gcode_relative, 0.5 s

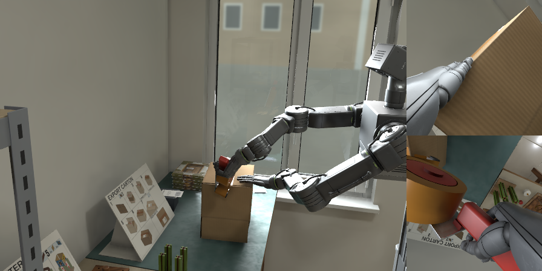R 666 67 1204, 94 -34 -7, 3 27 -96, 0, tips 17 29 105, 17 40 100, 7 26 86, -3 19 77, -13 23 73. L 531 -163 1017, 45 -18 -87, -81 32 -49, 25, tips 47 -87 62, 22 -120 81, 4 -129 85, -15 -122 82, -34 -104 70. Base. Camera 426 1459 1714, 19 -94 -26, -98 -21 2

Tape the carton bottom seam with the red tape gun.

T1 G91 G1 X-0.2 Y-11.2 Z-1.9 A-4.1 B1.3 C0.8 S0.0
T1 M100 (thumb) -1.1 -0.1 -0.1
T1 M100 (ring) 3.1 -1.9 -3.7
T1 M100 (little) 1.4 -1.3 -1.6
T2 G91 G1 X0.0 Y0.0 Z0.0 A0.0 B0.0 C0.0 S24.5
T2 M100 (thumb) -0.5 0.0 -0.1
T2 M100 (index) -0.1 -0.2 -1.4
T2 M100 (middle) -0.4 0.3 1.0
T2 M100 (ring) -0.1 0.8 1.4
T2 M100 (little) 0.8 0.8 1.3
